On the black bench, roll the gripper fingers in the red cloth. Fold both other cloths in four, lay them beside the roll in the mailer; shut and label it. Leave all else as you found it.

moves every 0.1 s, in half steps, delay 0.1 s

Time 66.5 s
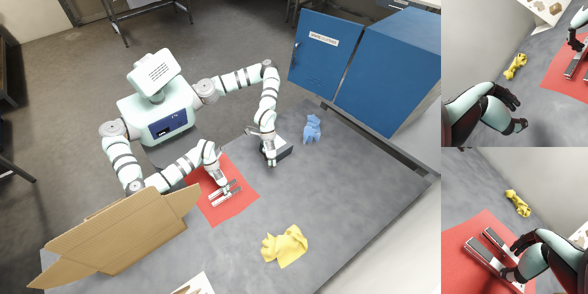C552 R487718360500600500548500412035t513515605i518563605m503564606e414673338 L537703381500600499473500596024t512479604i518443605m504443605e544651477

R499494498t500493500i500506500m500506500
R499496498500496500500t500499500i500501500m500501500
R500496497t500493500i500506500m500506500
R500494497500496500500t500499500i500501500m500501500
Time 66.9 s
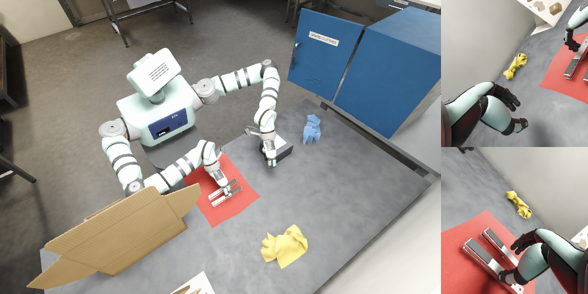C552 R487717359499600500551500414044t512511605i518567606m503568606e413673338 L537703381500600499473500596024t512479604i518443605m504443605e544651477

R500494497t500493500i500507500m500506500
R499496498499498498500t500498500i500502500m500502500
R499496498t500493500i500507500m500507500
R497496500500498500500t500494500i500506500m500506500
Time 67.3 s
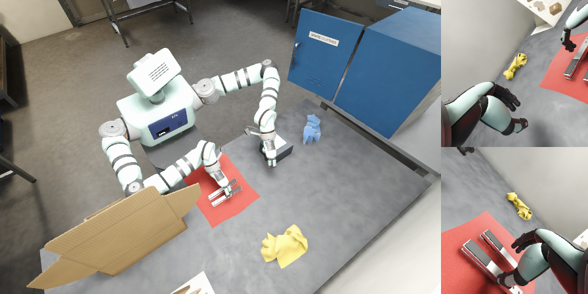C552 R488717359500600499553500415054t512506605i518573606m503573606e413674338 L537703381500600500473500596024t512479604i518443605m504443605e544651477

R497496500i500505500
hold
hold
hold
R496500501
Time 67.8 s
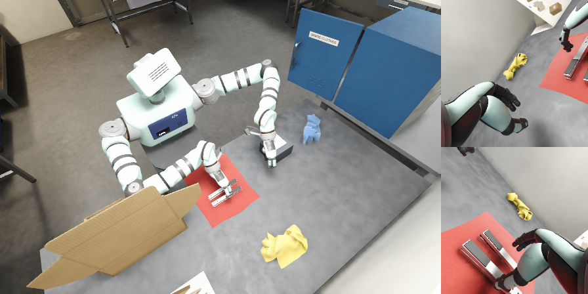C552 R488717359500600500553500415064t512501605i518577606m503578606e413674338 L537703381500600499473500596024t512479604i518443605m504443605e544651477

R497506500
R500512500
R498516501
R497518500
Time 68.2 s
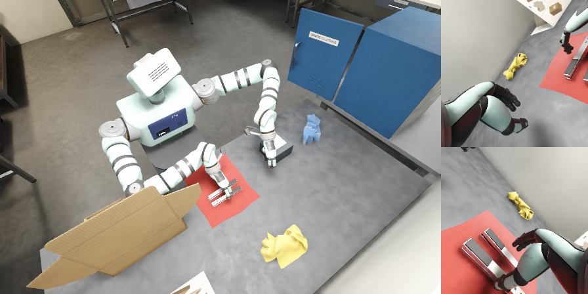C552 R488720359499600500553500415064t512501605i518577606m503578606e413676338 L537703381500600500473500596024t512479604i518443605m504443605e544651477

R497518500
R497516500
R497514500
R498514501
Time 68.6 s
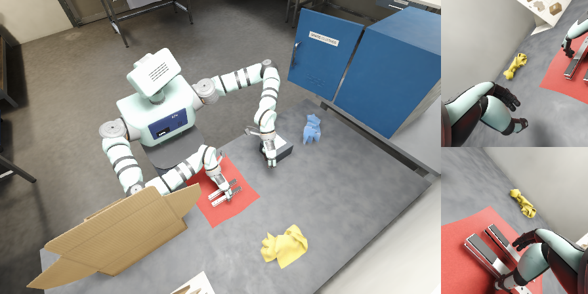C552 R488724358499600500553500415064t512501605i518577606m503578606e412678338 L537703381500600500473500596024t512479604i518443605m504443605e544651477

R498512501
R497508502
R496504501
hold
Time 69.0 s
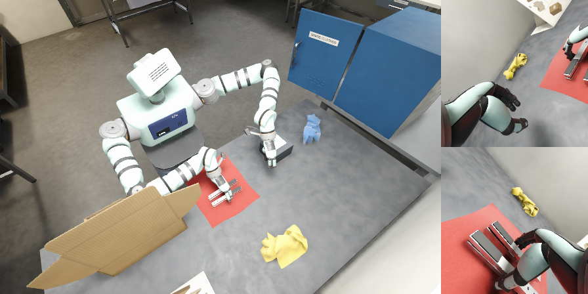C552 R488727358500600500553500415064t512501605i518577606m503578606e412680338 L537703381500600499473500596024t512479604i518443605m504443605e544651477

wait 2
Ri500501500
Rt500503500i500498500m500499499
Rt500500499i500499500m500498500
Rt501500500i499500500m500500499
Rt500505500i500497500m500498500
Rt500502500i500500499m500499500
Rt500506500i500497500m500498500
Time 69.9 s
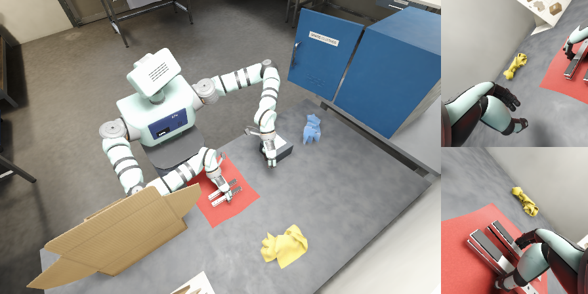C552 R488727358500600500553500415058t513504605i518575605m503576605e412680338 L537703381500600500473500596024t512479604i518443605m504443605e544651477

Rt500501500m500498500
Rt500503500i500497500
Rt500499500i500499500
Rt500500499
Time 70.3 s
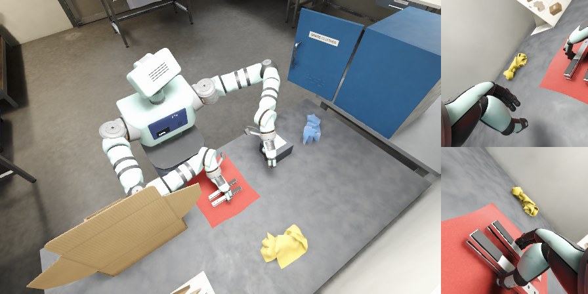C552 R488727358500600500553500415055t513506605i518573605m503574605e412680338 L537703381500600499473500596024t512479604i518443605m504443605e544651477

Rt500505500i500497500m500498500
Rt500509500i500495500m500497500
hold
Ri500496500m500497500
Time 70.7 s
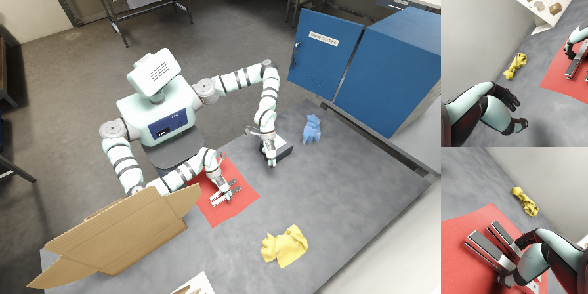C552 R488727358500600500553500415046t513512605i518570605m503572605e412680338 L537703381500600500473500596024t512479604i518443605m504443605e544651477

Rt500497500i500499500
Rt500499500m500499500
Rt500498500i500499500m500497500
Ri500499500m500499500
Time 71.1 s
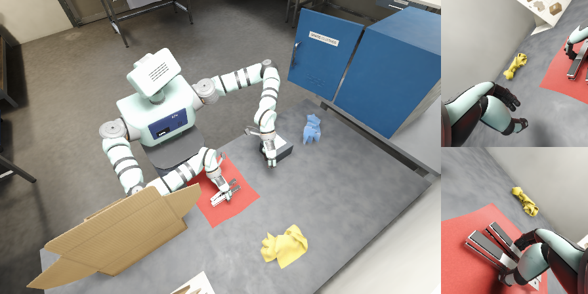C552 R488727358500600500553500415045t513511605i518569605m503570605e412680338 L537703381500600499473500596024t512479604i518443605m504443605e544651477

Rt500504500i500497500m500499500
Rt501509499i500494500m500498500
hold
Rt500508499i500494500m500496500
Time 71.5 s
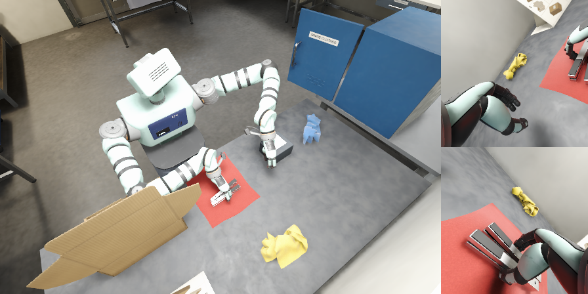C552 R488727358500600500553500415036t513517604i518564605m503568605e412680338 L537703381500600499473500596024t512479604i518443605m504443605e544651477

Rt499495500i500501500m500498500
Rt499497501i500499500m500499500
Rt500496501i500501500m500498500
Rt500499500i500499500m500499500
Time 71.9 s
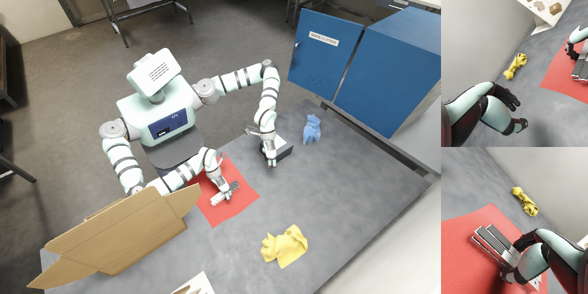C552 R488727358500600500553500415037t513515605i518563606m503565605e412680338 L537703381500600499473500596024t512479604i518443605m504443605e544651477

Rt500505499i500496499m500498499
Rt500503500i500497500m500498500
Rt500501500i500499500m500499500
Rt500504499i500497499m500499500
Rt501507499i500495499m500498500
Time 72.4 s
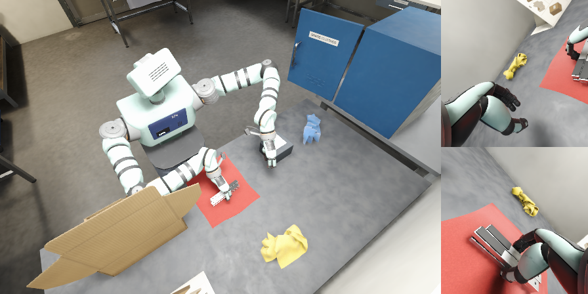C552 R488727358500600500553500415033t513517604i518562605m503563605e412680338 L537703381500600500473500596024t512479604i518443605m504443605e544651477

Ri500496499
Rt501507499i500495500m500497500
hold
Rt500507499i500494499
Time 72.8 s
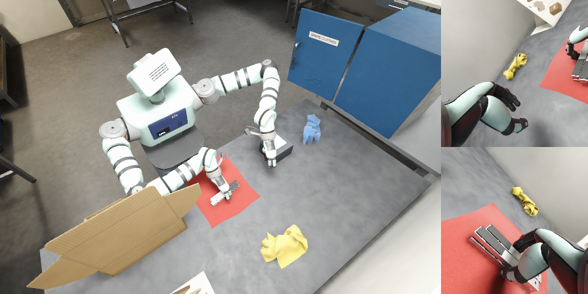C552 R488727358500600500553500415030t513519604i518561605m503562605e412680338 L537703381500600500473500596024t512479604i518443605m504443605e544651477

Rt500506499i500495499
Rt500507499i500495499
hold
Rm500498499
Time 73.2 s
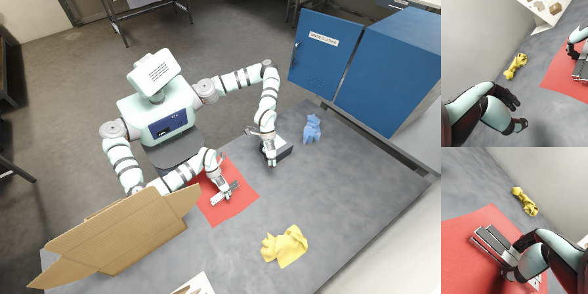C552 R488727358500600500553500415030t512519604i518560605m503562605e412680338 L537703381500600500473500596024t512479604i518443605m504443605e544651477

hold
hold
hold
Rt501508499
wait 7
Ri499495499
hold
hold
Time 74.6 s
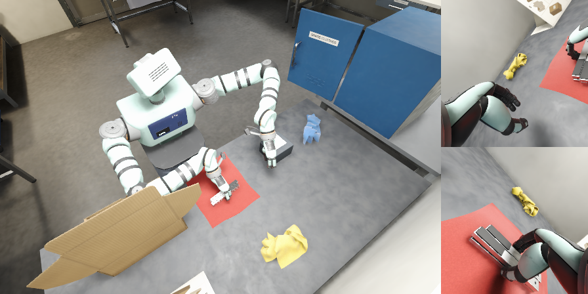C552 R488727358500600500553500415030t512519605i517560605m503562605e412680338 L537703381500600499473500596024t512479604i518443605m504443605e544651477

Ri500495499
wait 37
Rt501504500i500497500m500499500
Rt500501500i500499500m500499500
Rt500499500i500501500m500501500
Rt500498500i500502500m500502500
Rt500498500i500503500m500503500
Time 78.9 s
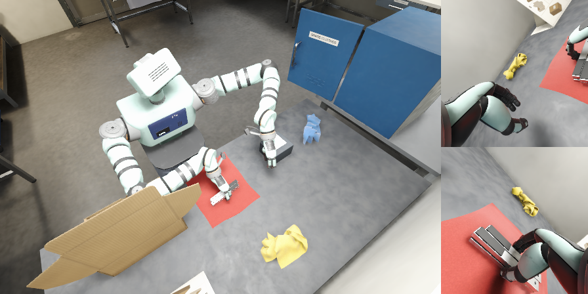C552 R488727358500600500553500415033t512517605i518561605m503563605e412680338 L537703381500600499473500596024t512479604i518443605m504443605e544651477

Rt500497500i500503500m500504500
Rt500497500i500503500m500502500
Rt500497500
Ri500502500
hold
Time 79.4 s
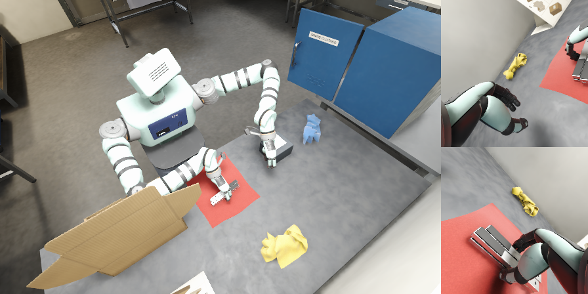C552 R488727358500600500553500415040t512513605i518565606m503566605e412680338 L537703381500600499473500596024t512479604i518443605m504443605e544651477

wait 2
R498492501 L492500493
R498484501 L489504483
R497476500 L484510469499498498500
R497470500t501501500i500499500m500499500 L477516457t500499500i500499500
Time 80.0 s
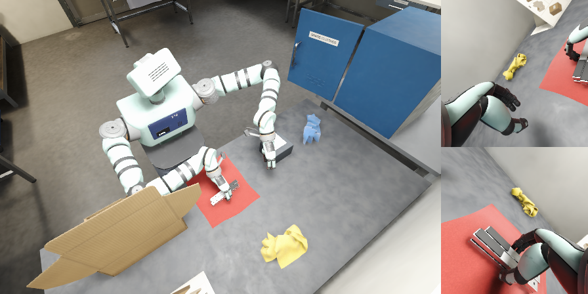C552 R488725358500600500553500415040t512513605i518566606m503566605e412679338 L536704378500600499472501596024t512479604i518443605m504443605e545652472

R495468496 L474520449i499500500e506512442
R491472489500504500500t500503500i500497500m500497500 L473520448497498500500
R487482473499508498500t500504500m500499500 L471518449496498498500t501496499i500502500m500501500
R481494459499510498500t500508499i500496500m500498500 L472520451t500499500i500501500
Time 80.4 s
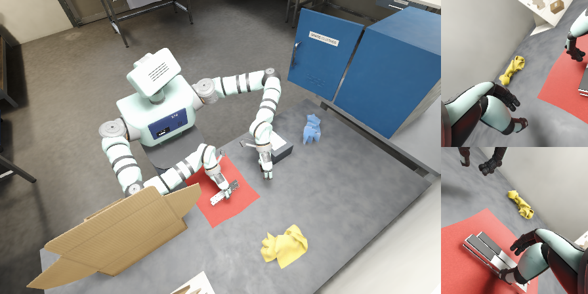C552 R487719356500600500551500414037t513514605i518564606m503564605e411675337 L531709367500600498471502596023t512478604i517442605m504443605e546656459

R479498453499512498500t500503500m500497500 L473522458496500498500t500497500
R479500450499514498500t500504499i500497499m500498500e476510488 L476524468t500502500
R479500453497514500500t500501500i500497500e477512490 L479522479
R480500455497512500500t500503500i500496500m500495500 L480520487t500502500
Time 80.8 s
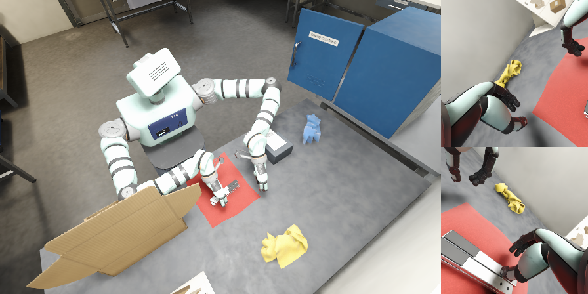C552 R484720345501600499543498410029t513520604i518560605m503562605e405676334 L525715358501600497471503596021t513477604i518443605m504444605e545660450

R483502455499510498500 L481522492
R486506458500510500500t500499500i500499500m501500500 L482522493
R490510464t500505499i500497499m500499499 L484522495
R495510471t500501500i500499500m500499500 L483522498
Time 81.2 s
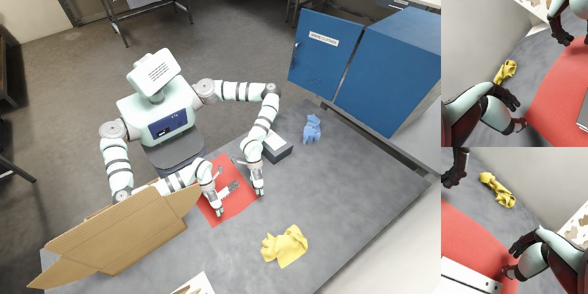C552 R481721336501600498536498407024t513521604i518557605m503558605e401677332 L522719356501600496471504596022t513478604i518443605m504444605e545662448

R498508481t500504500i500498500 L486516498
R497504490t500506499i500496499m500497500 L492508499
R498500497t500499500i500501500m500499500
R497498500499500498500
